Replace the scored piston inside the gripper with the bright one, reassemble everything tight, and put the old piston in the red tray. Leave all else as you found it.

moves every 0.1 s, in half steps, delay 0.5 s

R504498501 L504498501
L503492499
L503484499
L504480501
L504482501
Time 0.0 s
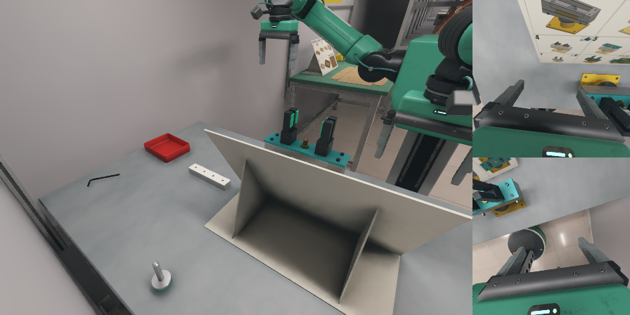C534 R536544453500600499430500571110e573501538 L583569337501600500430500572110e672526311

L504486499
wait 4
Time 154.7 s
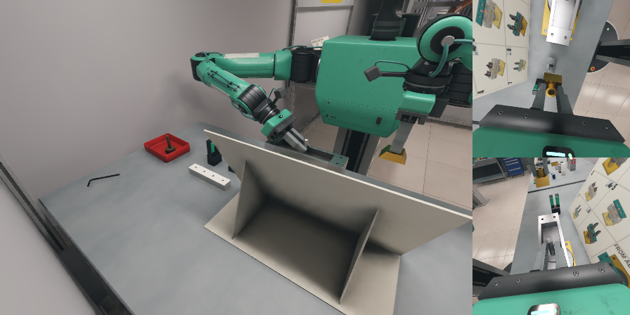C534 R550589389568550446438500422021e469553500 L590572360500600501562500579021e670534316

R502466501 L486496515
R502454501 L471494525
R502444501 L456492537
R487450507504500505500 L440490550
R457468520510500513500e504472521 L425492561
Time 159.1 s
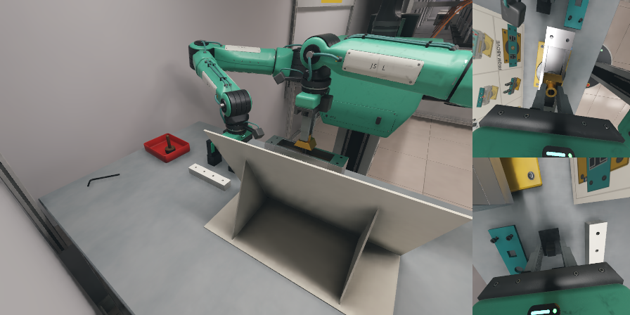C534 R500615410500600500438500421036e469542495 L550582391500600500562500579021e619532329

L503518502
L503510500
hold
hold
L504500501500500500520
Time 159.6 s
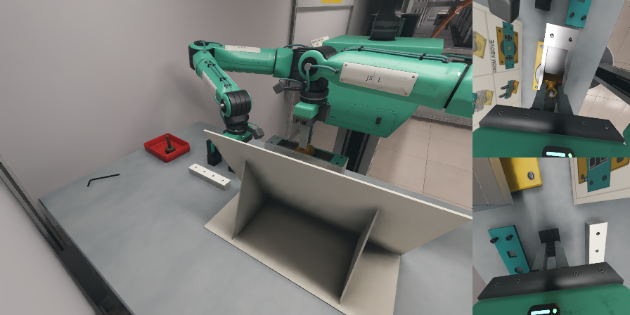C534 R500615410500600500438500421016e469542495 L549587391500600501562500579021e619535329

hold
hold
hold
R502496501 L502496501
R502490501 L502488501
R502480501 L503474500
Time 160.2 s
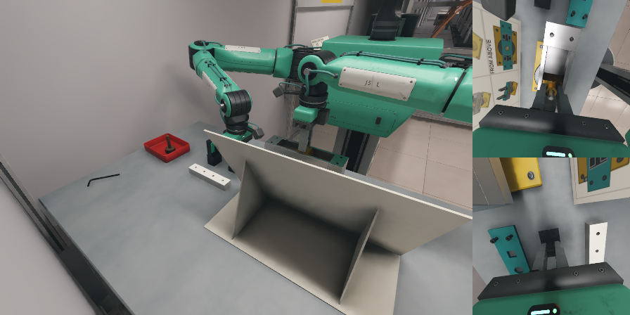C534 R500615410500600500438500421016e469542495 L549589391500600501562500579023e618537328

R504464498e502482497 L504456501
R507448498e503476500 L508442499e508466503
R512426491e503472492 L530446480
R517412485e504468485 L554464458
R526406472e506460469 L576492443
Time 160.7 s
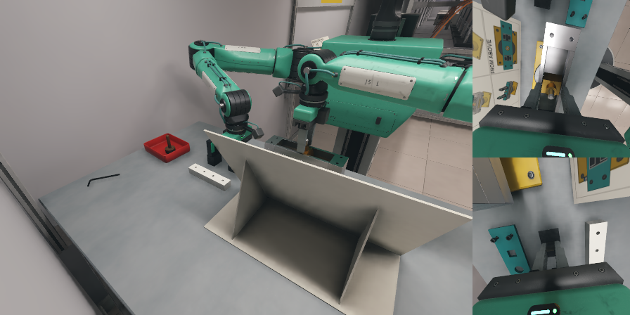C534 R500615411500600500438500421016e469542495 L549588391500600501562499579041e618537329

R539408462e509456452 L587516436500500500494
R554414456e512454438 L588534434
R567424455e514456433 L584544436
R581440463e518458431 L580552441
R592456472e521462430 L575560444
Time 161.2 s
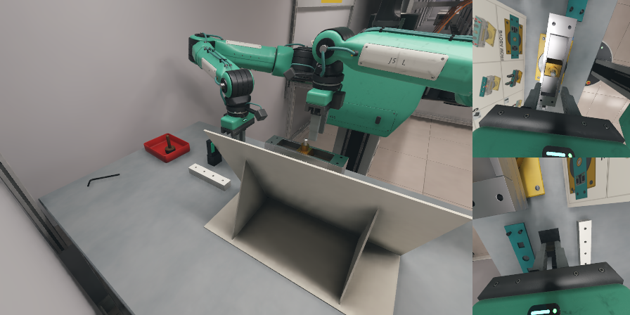C534 R502598408500600500438500421016e470536495 L557577386500600500562500579041e625530326

R598472487e519472436 L568566451
R594486502e518476446 L556568460
R576502513e513484463 L538562473
R556510515 L521552486
R532512511 L508532496
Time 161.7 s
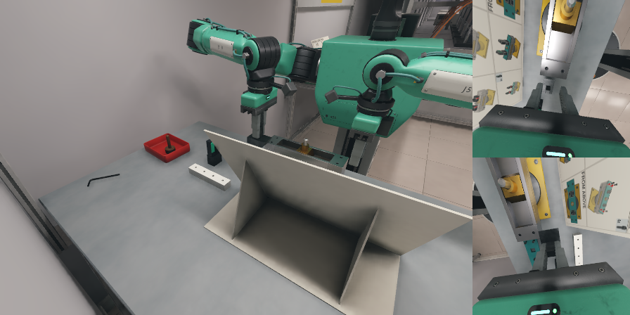C534 R519580398500600500438500421016e473524480 L578588369500600501562500579035e652538317

R514510508 L503516500
L500506503
L500502503
hold
R502496501
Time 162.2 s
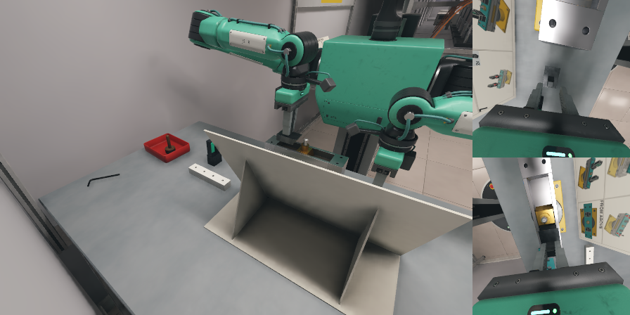C534 R539579398500600500438500421016e477518468 L589604361500600501562499579035e669548314

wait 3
R500498503 L499498502
hold
L500498503
hold
hold
R502502501 L502512501
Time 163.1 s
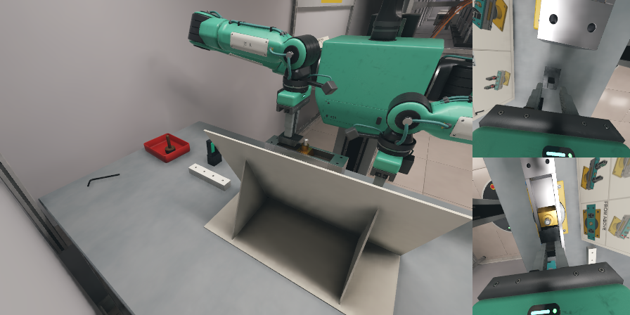C534 R539581399500600500438500421016e477518466 L589606361500600501562500579035e669550314

R502508501 L502526501
R502508501 L502538501
R502504501 L500538503
R502502501 L500532503
R500500500 L502520501
R497500498 L502510501
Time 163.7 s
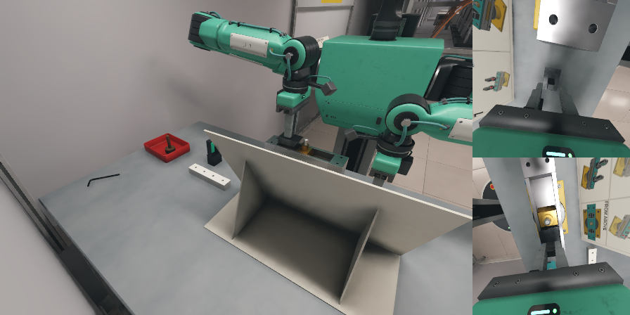C534 R539582399500600500438500421016e477519467 L588608361500600501562499579035e669550314

R497502498 L502504501500500500464
R500506500
R503506502
R504508505
R501512506
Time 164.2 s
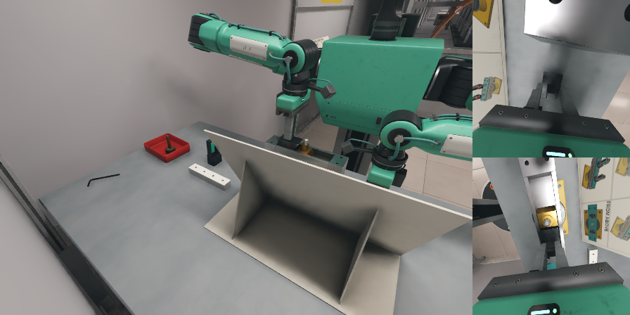C534 R539583398500600501439501421016e477520466 L588616361500600501562499579035e669555314

R499514504
R499512504
hold
R502500504
hold
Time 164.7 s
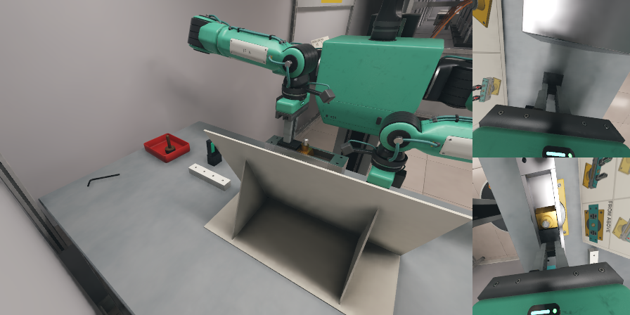C534 R539586398500600500438500421016e477521466 L588616361500600501562499579016e669556314

hold
R502502501500500500520
hold
hold
hold
R500494503 L502494501
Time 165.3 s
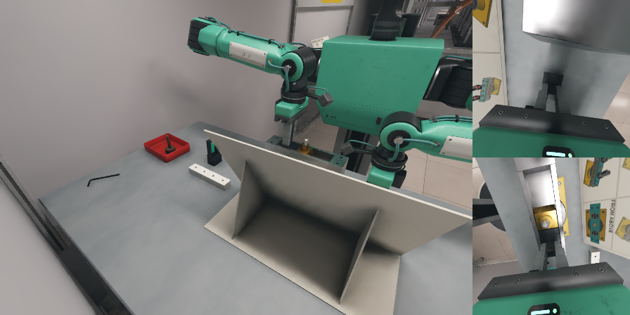C534 R539588399500600500438500421016e476522466 L588616361500600501562499579016e669556314

R500484503 L502486501
R502468501e504482505 L500472503
R503452502e507474508 L500456503
R491456516e499484524 L499436504
R470476540e487504553 L495416506
R450502560e477520580 L489402512
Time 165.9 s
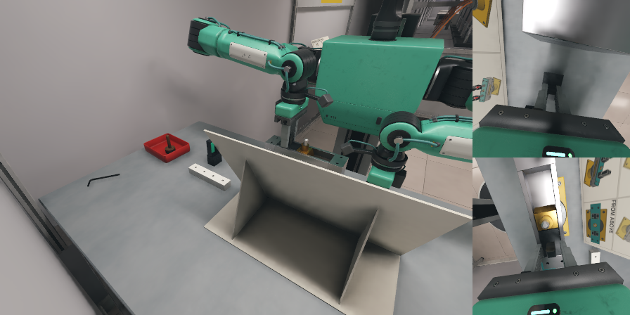C534 R539588399500600500438500421036e476523466 L589616361500600501562499579016e669556314

R439522574e476534597 L481394518
R436534577500500500540e480544603 L471394525
R437540575500500500540e486550605 L458400536
R440544572500500500536e492550602 L445418546
R441548571e499552600 L432440556
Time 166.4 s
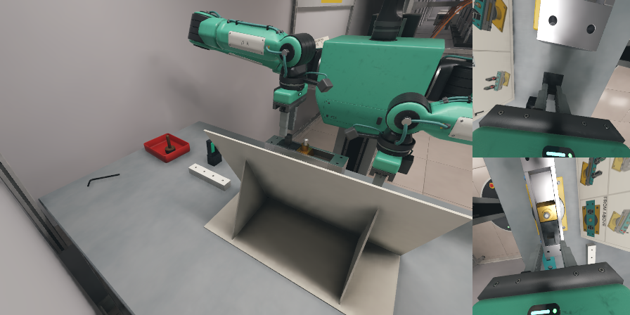C534 R536580402500600500438500421036e476519472 L588603361500600501562499579016e668549314

R442554569e506552598 L425468561
R446560567 L424494563
R451562561502500501500 L436516554
R458564551 L452526539e440504519
R471562538 L472526524
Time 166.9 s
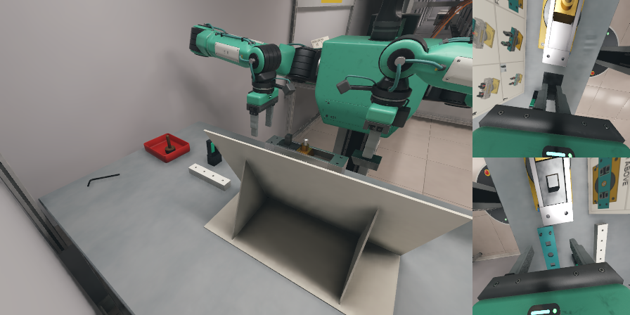C534 R520589421500600499438500421081e471530500 L579578369500600501562499579016e655534317

R485552523 L490518510
R493538512 L499510504
R499522504
R502510501
L503496500
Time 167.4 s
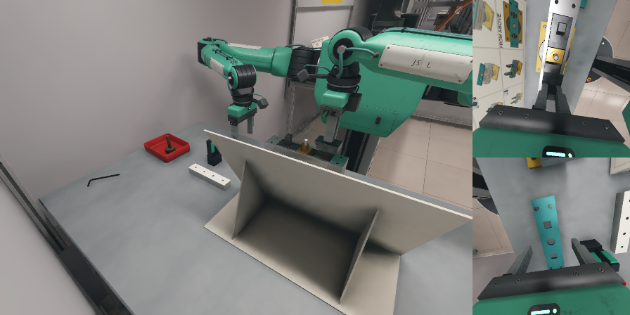C534 R505605437500600500438500421082e474543524 L561578383501600500562499579016e632531323

hold
hold
hold
hold
R503496500 L506496499
